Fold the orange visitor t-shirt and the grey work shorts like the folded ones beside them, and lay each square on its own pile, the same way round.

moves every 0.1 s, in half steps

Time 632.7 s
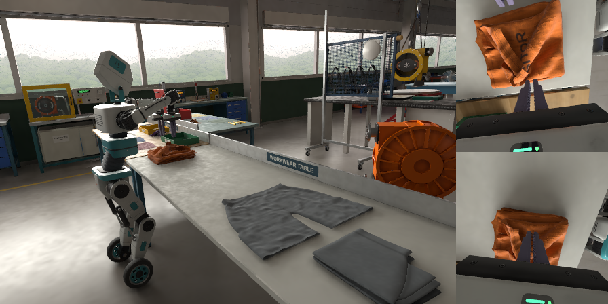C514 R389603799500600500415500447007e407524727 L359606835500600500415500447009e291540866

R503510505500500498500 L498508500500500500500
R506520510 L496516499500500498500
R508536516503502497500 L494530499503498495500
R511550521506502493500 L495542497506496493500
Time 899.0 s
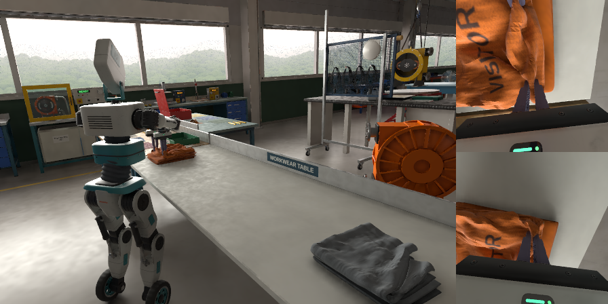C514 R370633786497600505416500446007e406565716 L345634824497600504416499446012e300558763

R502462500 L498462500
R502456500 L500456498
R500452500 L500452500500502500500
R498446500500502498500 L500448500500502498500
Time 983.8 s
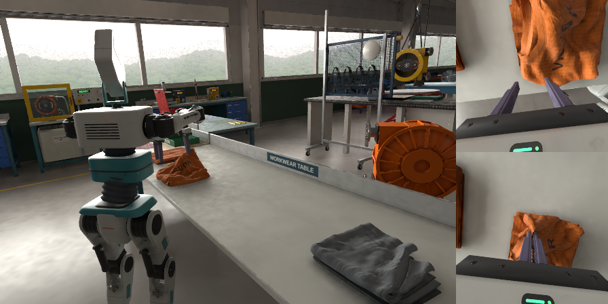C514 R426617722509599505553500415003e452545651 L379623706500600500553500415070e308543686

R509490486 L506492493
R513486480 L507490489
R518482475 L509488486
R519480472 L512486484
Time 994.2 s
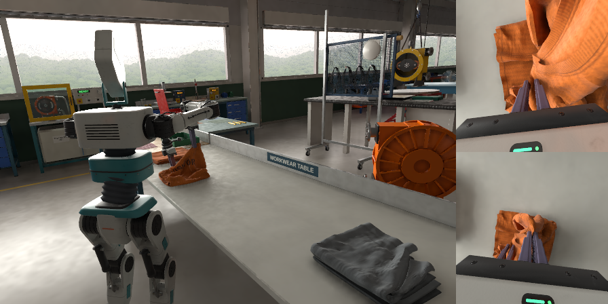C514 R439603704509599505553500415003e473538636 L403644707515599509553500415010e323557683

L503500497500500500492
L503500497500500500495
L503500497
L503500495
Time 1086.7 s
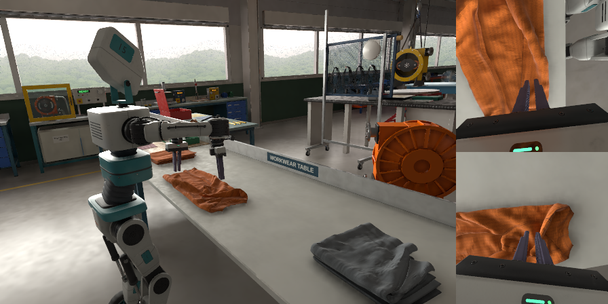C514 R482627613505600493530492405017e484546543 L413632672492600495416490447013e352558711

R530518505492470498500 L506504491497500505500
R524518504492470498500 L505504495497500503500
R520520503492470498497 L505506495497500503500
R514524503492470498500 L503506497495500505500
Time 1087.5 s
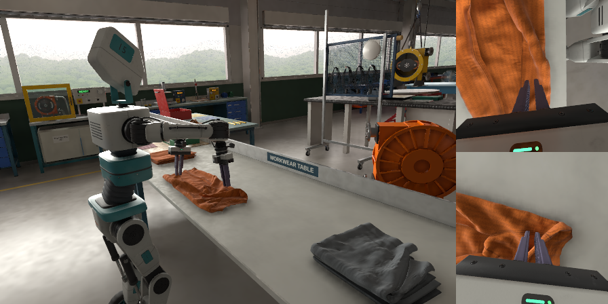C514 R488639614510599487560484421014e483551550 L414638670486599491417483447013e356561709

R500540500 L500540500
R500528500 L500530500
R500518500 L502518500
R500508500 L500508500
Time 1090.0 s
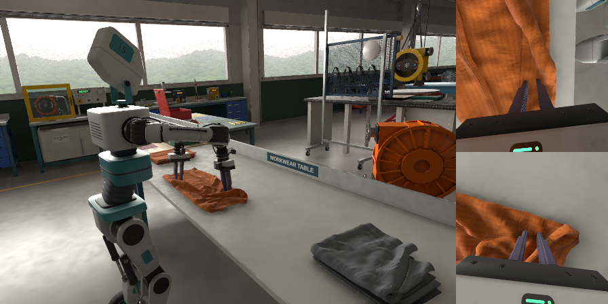C514 R489646613508599489560486421033e483555549 L413648670489599493416487447027e355566708

R505502495501500502500 L493508496
R505502495504500501509 L493508496500500498507
R506502493 L491506496
R506502493501500502509 L491508496500500500507
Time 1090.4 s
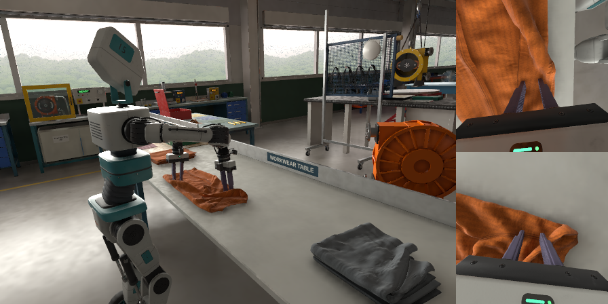C514 R490647611507599491560488421050e483555546 L412648669491599494416489447040e353566709

R506502491501500502500 L491508496500500500500
R508502492503500503509 L491508496502500499507
R508502492 L489506495
R508502494501500502510 L491508496500500500508
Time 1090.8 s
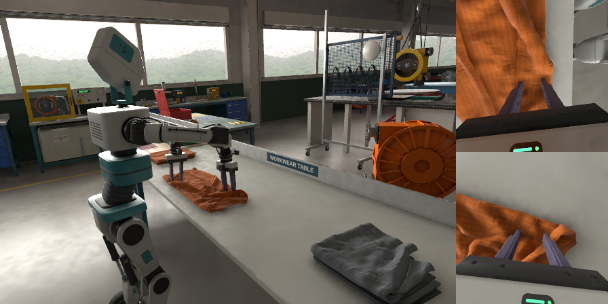C514 R492647609505600493561491421068e483555543 L410648668493600496416492447054e352566709

R506502491501500502500 L489506495500500500500
R506502491502500500510 L489508495500500500507
R506502491502500500500 L489506493500500500500
R508504492501500502510 L491508496500500500507
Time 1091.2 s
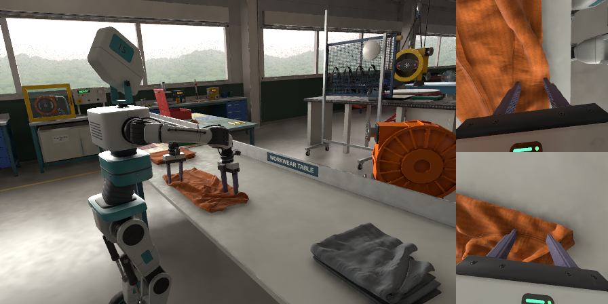C514 R493647607504600495561493421088e483555541 L409648667495600497416494447068e350566709

R508504492501500502500 L491508496500500500500
R506504491502500500509 L491506496500500500507
R506504491502500500500 L489506495500500500500
R506504491502500500508 L491508496500500500506
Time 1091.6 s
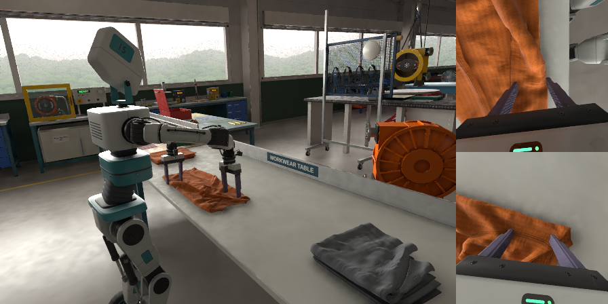C514 R494647606503600497561496421106e483555538 L407648666497600498416496447081e349567710

R509504490 L491506494
R506504491500500502508 L491506496500500502506
R506504491 L491506496
R506504493500500500506 L491508496500500500504
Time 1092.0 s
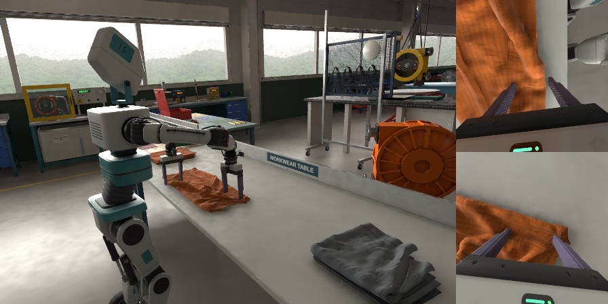C514 R496648604502600498561497421120e483555536 L406648666498600499416497447091e348567710

R506504493 L491506494
R506504493500500500505 L491506496500500502504
R506504493 L493506496
R503504495 L493508496
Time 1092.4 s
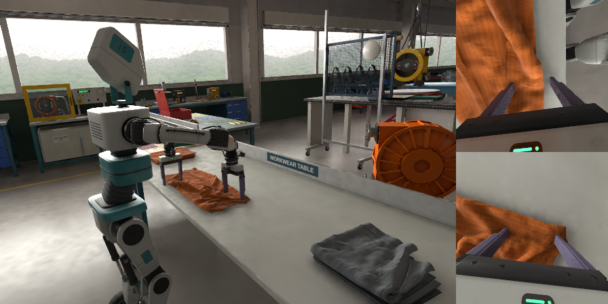C514 R497648603501600499561498421126e483556534 L405648665499600499416499446096e347567710

R503504497
hold
hold
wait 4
R500494498 L497498497
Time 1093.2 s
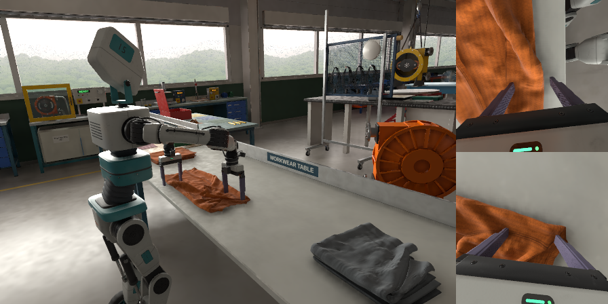C514 R497648603501600499561498421126e483556534 L405648665499600500416499446096e347567710

R500484498 L497488497
R500468500 L498472500
R500454502500502500490 L500458502500500502493
R495450503500512500482 L500454502500492500500
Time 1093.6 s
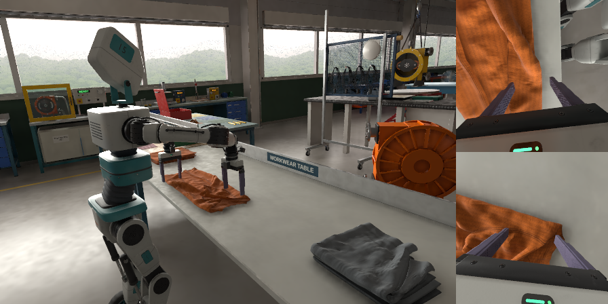C514 R497640602501600498559498419125e483553533 L405641665498600499416498446096e347565711

R491456504500524500463 L499456504500482500486
R480458506500530500500 L498460508500478500500
R469460509500532500460 L495462511500478500492
R458462513500532500473 L492464515500478500500
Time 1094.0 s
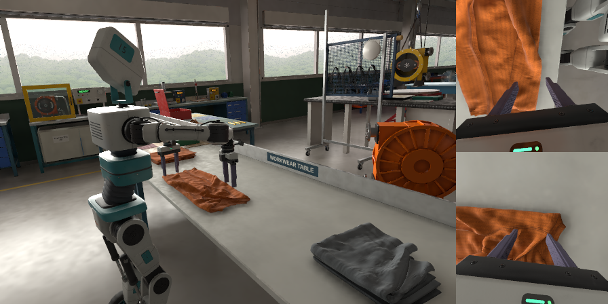C514 R491631604501600498539498408070e483549532 L404633667499600499426498433074e345561712

R447466516502532500472 L492466519500476500493
R438472520502532500500 L491470522500476500500
R431478523502532500485 L488476524502478500495
R431484523500530502500 L488484524502480500500
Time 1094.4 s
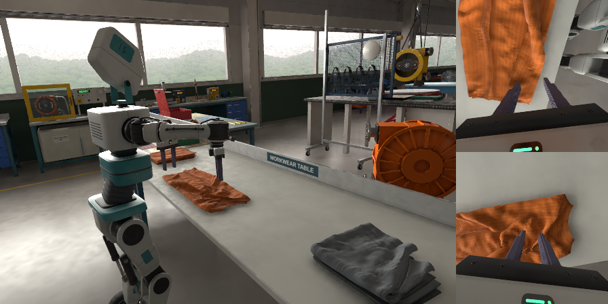C514 R477625608501600499516499401035e483548534 L402626672499600499439499421062e340558713

R436490520500526502495 L490490524500482500500
R451496515500518502500 L492494519500488500500
R467500509500510500500 L495498511500492500500
R485500505
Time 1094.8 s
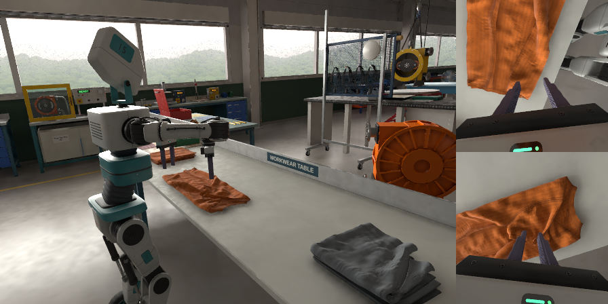C514 R468624611501600499505499400030e484548539 L400625675499600499446499416062e336557714

R496500501 L500500502500498502497
hold
L500500500
hold
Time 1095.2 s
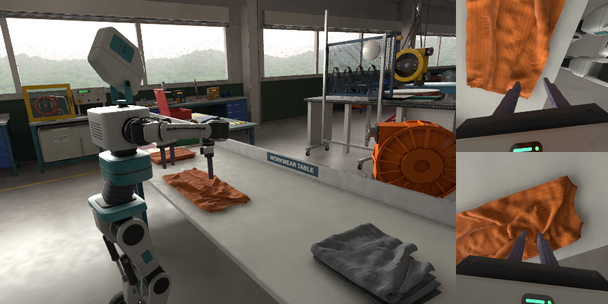C514 R468624611501600499505499400030e484548539 L400625675498600499446498416060e336557714

hold
hold
hold
R494510501502502500497
R485518501501504502500
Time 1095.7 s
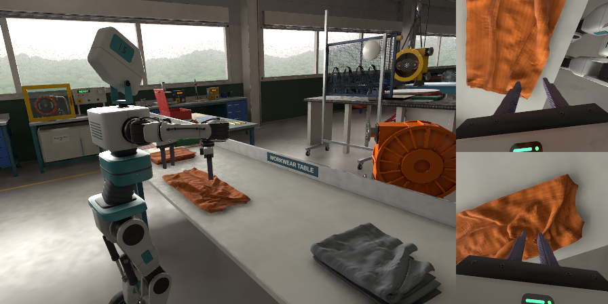C514 R467625611500600499504499400030e484548539 L400625675498600499446498416059e336557714

R479530503501506502500
R476540505502506500500
R481548502500506500500e500518508
R489550502500504500487e500516508
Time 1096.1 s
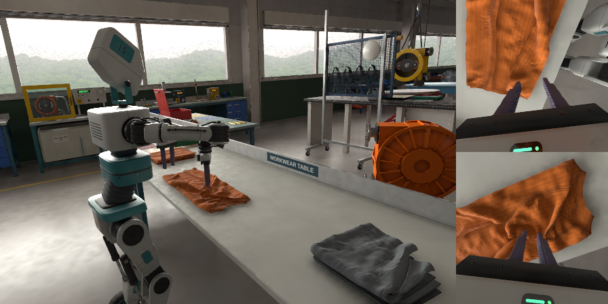C514 R463634612500600500499500400017e483552541 L400626675498600499446498416059e336557714

R498550501
R500548500
R500538500
R500526500
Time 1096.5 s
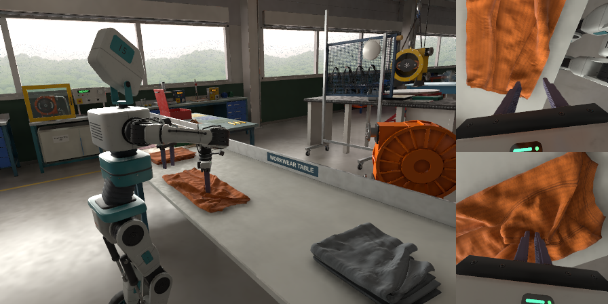C514 R462644612500600500499500400014e483556542 L400625675498600499446498416059e336557714

R500514502
hold
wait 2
R500500498
hold
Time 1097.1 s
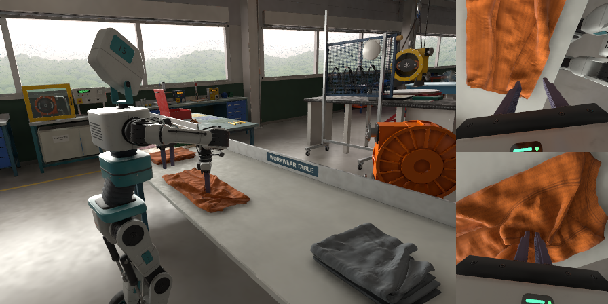C514 R462645612500600500499500400014e483557542 L400625675498600499446498416059e336557714

R502500499
hold
R500502500
hold
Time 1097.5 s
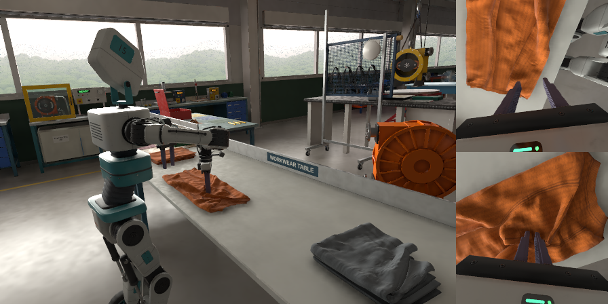C514 R463645612500600500499500400014e483557542 L400625675498600499446498416059e336557714

hold
hold
R500502500
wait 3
R500502500500500500505
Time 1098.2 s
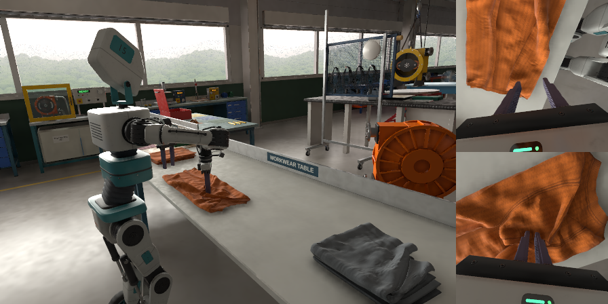C514 R463645612500600500499500400014e483557542 L400625675498600499446498416059e336557714

hold
hold
hold
R500500500500500500507
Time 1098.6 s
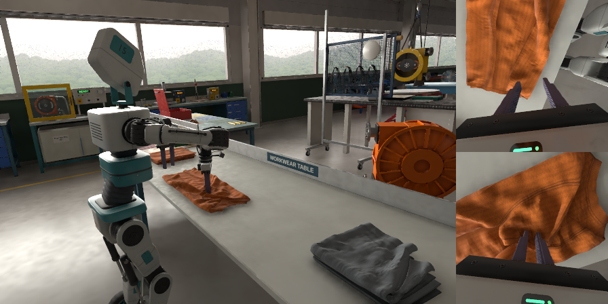C514 R463646612500600500499500400019e483558542 L400625675498600499446498416059e336557714

R500502500
hold
hold
R500500500500500498507
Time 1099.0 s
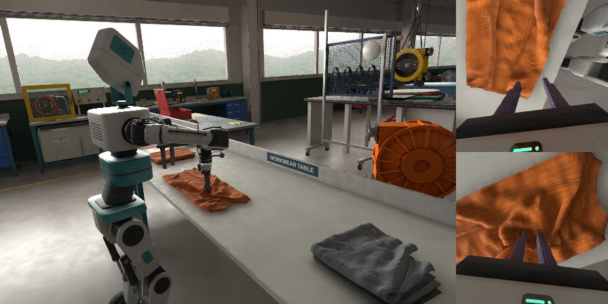C514 R463646612500600500499500400026e483558542 L400625675498600499446498416059e336557714

hold
hold
R500502500
R500502500500500502509
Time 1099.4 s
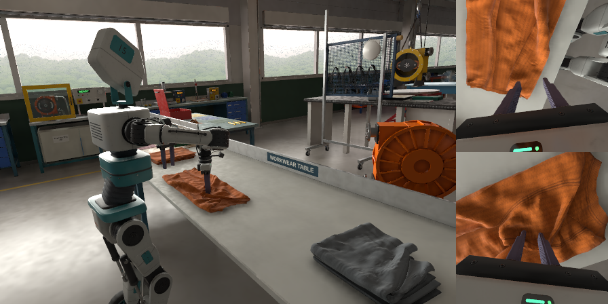C514 R463646612501600500499500400033e483558542 L400625675498600499446498416059e336557714

hold
hold
R500502500
hold
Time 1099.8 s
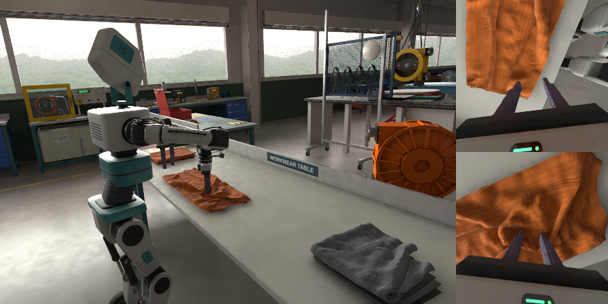C514 R463646612500600500499500400042e483558542 L400625675498600499446498416059e336557714

hold
hold
R500502500
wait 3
R500502500
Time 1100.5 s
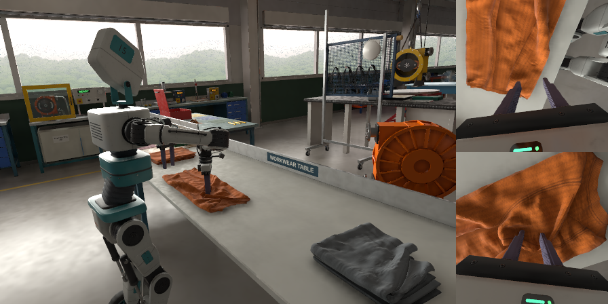C514 R463647612500600500499500400042e483558542 L400625675498600499446498416059e336557714

hold
R500502500
R500502500
hold
R500502500
hold
R500502500
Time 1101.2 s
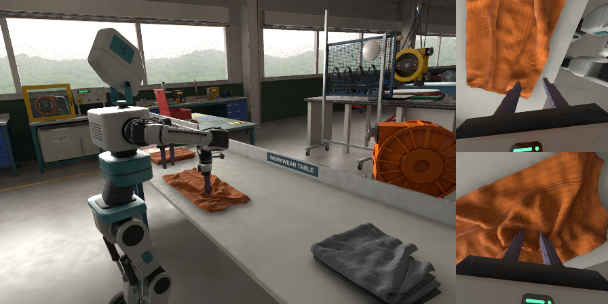C514 R463647612500600500499500400042e483558542 L400625675498600499446498416059e336557714

R500504500
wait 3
R500502500
R500504500
hold
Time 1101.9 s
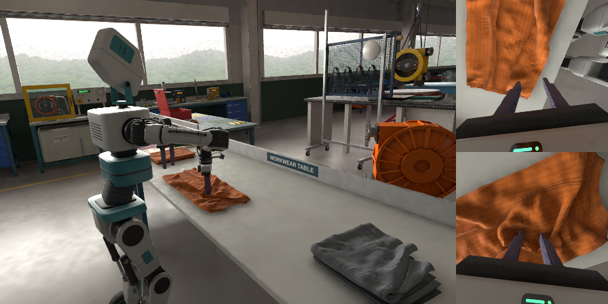C514 R463648612500600500499500400042e483559543 L400625675498600499446498416059e336557714

hold
R500504500
hold
hold
hold
hold
hold
R500504500
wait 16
R500504500500500500509
hold
hold
hold
R500502500
